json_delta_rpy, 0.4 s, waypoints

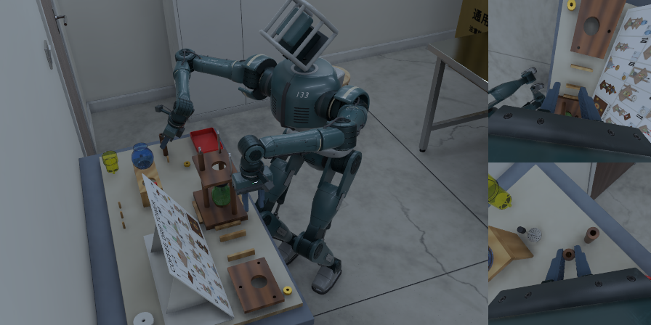R 421 -404 76, 25 -44 -86, -86 -50 0, 20. L 589 230 229, 0 0 -100, 87 -50 0, 36. Base. Camera 1401 987 1252, -57 -55 -61, -67 74 -5

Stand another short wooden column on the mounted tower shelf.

{"right": {"position": {"x": 0.1, "y": -0.2, "z": 10.1}, "rotation": {"roll": 0.2, "pitch": -0.1, "yaw": -0.2}, "grip": 0.09}, "base": {"forward": 0.0, "left": 0.2, "turn_left": 0.0}}
